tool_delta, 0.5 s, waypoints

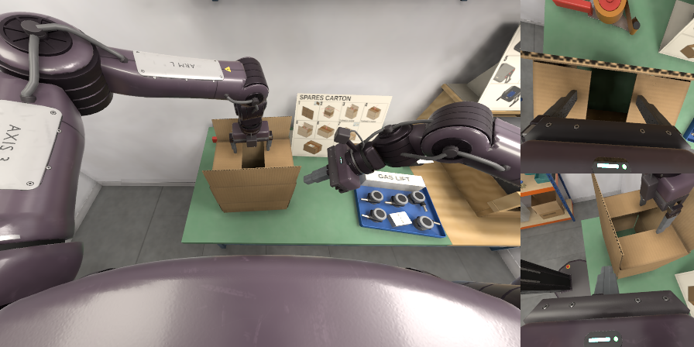R 135 414 246, -63 77 9, 14 0 99, 0. L -33 486 421, -2 99 16, 100 0 10, 110. Base. Head 0 57. Camera 1489, 0 84 54, 100 0 0

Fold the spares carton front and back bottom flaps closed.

R569493546501500500501 L502499502500500500500 B500500501
